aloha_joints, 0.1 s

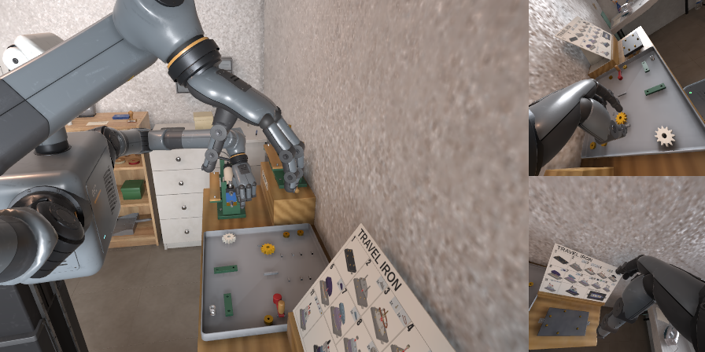R joints 39 122 10 120 110 -97 62, 413 -331 589, 0 0 -100, 91 -42 0, 96, tips 17 -13 122, 29 106 123, 6 107 125, -18 107 121. L joints 15 72 -14 115 102 -72 -45, 491 270 179, -1 -1 -100, -25 97 -1, 13, tips 16 -26 123, 25 -67 125, 6 -44 75, -13 -40 66. Torso joints 756. Base. Camera 340 -730 775, 20 88 -44, 97 -22 1
[0.270, 1.251, -0.238, 2.001, 1.774, -1.252, -0.790, 0.14, 0.016, -0.026, 0.123, 0.025, -0.067, 0.125, 0.006, -0.044, 0.075, -0.013, -0.040, 0.066, 0.680, 2.122, 0.176, 2.095, 1.928, -1.686, 1.078, 1.00, 0.017, -0.013, 0.122, 0.029, 0.106, 0.123, 0.006, 0.107, 0.125, -0.018, 0.107, 0.121, 0.756, 0.000, 0.000, 0.000]

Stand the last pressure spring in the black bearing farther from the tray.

[0.272, 1.217, -0.340, 2.141, 1.591, -1.123, -0.544, 0.14, 0.016, -0.026, 0.123, 0.025, -0.067, 0.125, 0.006, -0.044, 0.074, -0.013, -0.040, 0.066, 0.676, 2.126, 0.180, 2.091, 1.931, -1.685, 1.076, 1.00, 0.017, -0.013, 0.122, 0.029, 0.106, 0.124, 0.006, 0.107, 0.125, -0.018, 0.107, 0.121, 0.755, 0.000, 0.000, 0.000]
